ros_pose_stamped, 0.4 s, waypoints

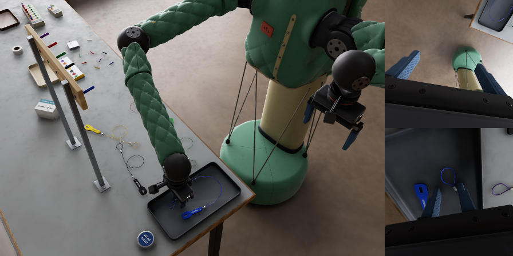R 811 162 822, 0 0 -100, -11 -99 0, 33. L 537 449 1231, 0 0 -100, 0 -100 0, 110. Camera 1201 650 1967, -44 -47 -77, -73 68 0
right_pose: {position: {x: 0.8114, y: 0.1616, z: 0.8218}, orientation: {x: 0.998, y: -0.057, z: 0.000, w: 0.002}}
right_gripper: {position: 0.0330}
left_pose: {position: {x: 0.5374, y: 0.4485, z: 1.2311}, orientation: {x: 1.000, y: 0.001, z: -0.001, w: 0.000}}
left_gripper: {position: 0.1100}

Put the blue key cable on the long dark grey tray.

right_pose: {position: {x: 0.8111, y: 0.1622, z: 0.8382}, orientation: {x: 0.998, y: -0.057, z: 0.003, w: 0.001}}
left_pose: {position: {x: 0.5374, y: 0.4489, z: 1.2305}, orientation: {x: 1.000, y: 0.001, z: 0.000, w: 0.000}}
